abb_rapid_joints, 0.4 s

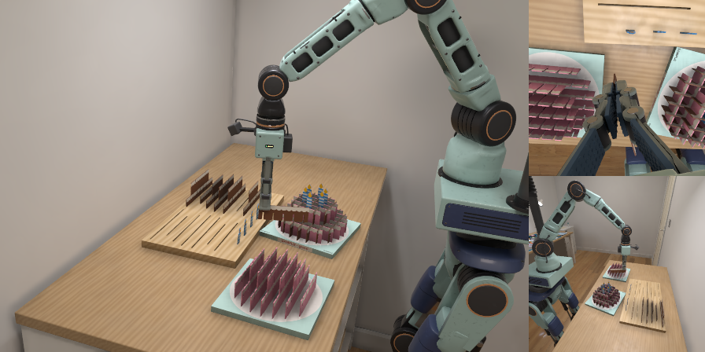R joints -37 34 -15 100 11 48 0, 488 213 159, 0 0 -100, 27 -96 0, 1. Torso joints 433. Base. Camera 212 1281 669, 24 -90 -37, -96 -28 6
MoveAbsJ [-36.7,33.8,-15.4,99.7,11.3,48.1,0.3], vmax, fine, tool0;
g_MoveTo 1.4;
Set_torso [432.8];
Set_base [0.0,0.0,0.0];

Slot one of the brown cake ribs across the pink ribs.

MoveAbsJ [-45.2,34.1,-18.2,100.8,14.3,47.2,20.6], vmax, fine, tool0;
g_MoveTo 0.0;
Set_base [0.0,0.1,0.0];
